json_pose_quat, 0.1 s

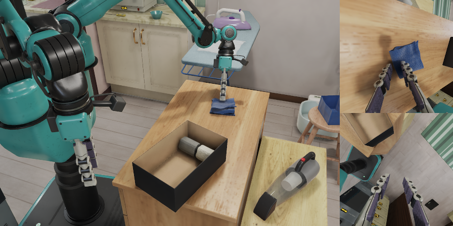R 390 -439 258, 0 1 -100, 35 -94 -1, 40. L 624 265 28, 2 -47 -88, 4 -88 47, 26. Camera 670 -848 715, -20 80 -57, 98 22 -4
{"right": {"position": [0.390, -0.439, 0.258], "rotation": [0.003, -0.984, -0.176, -0.002], "gripper": 0.040}, "left": {"position": [0.624, 0.265, 0.028], "rotation": [0.241, 0.970, 0.021, 0.005], "gripper": 0.026}}

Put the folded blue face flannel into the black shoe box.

{"left": {"position": [0.625, 0.261, 0.026], "gripper": 0.009}}
